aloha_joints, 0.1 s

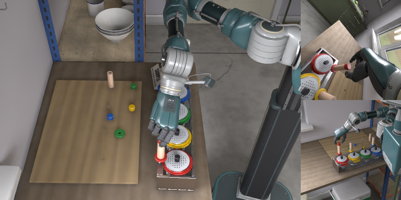R joints 92 125 -95 140 70 -50 3, 313 -405 208, 9 -24 -97, 97 23 4, 20, tips 15 23 124, 15 71 125, 7 44 68, -10 41 60, -22 41 54. Torso joints 774. Base. Camera 942 -274 1047, -66 -18 -73, -27 96 1
[1.613, 2.180, -1.664, 2.436, 1.223, -0.878, 0.049, 0.21, 0.015, 0.023, 0.124, 0.015, 0.071, 0.125, 0.007, 0.044, 0.068, -0.010, 0.041, 0.060, -0.022, 0.041, 0.054, 0.774, 0.000, 0.000, 0.000]

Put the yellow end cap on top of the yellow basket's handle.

[1.646, 2.177, -1.582, 2.436, 1.310, -0.960, 0.023, 0.22, 0.015, 0.022, 0.124, 0.015, 0.071, 0.125, 0.006, 0.044, 0.073, -0.010, 0.040, 0.064, -0.021, 0.039, 0.057, 0.775, 0.000, 0.000, 0.000]
